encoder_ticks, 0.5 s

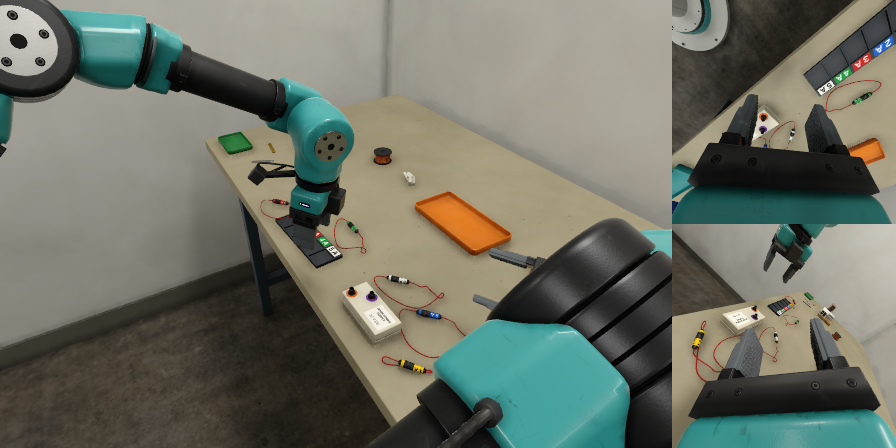R joints 22 54 65 62 97 10, 675 -316 149, 1 100 -1, 70 0 71, 60. L joints -18 53 75 150 -66 137, 656 -8 138, -2 15 -99, 98 22 1, 60. Camera 165 -393 600, 67 45 -59, 54 -84 -4
2295,2661,2784,2749,3157,2165,60,1845,2651,2905,3757,1299,3602,60

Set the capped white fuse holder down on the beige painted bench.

done
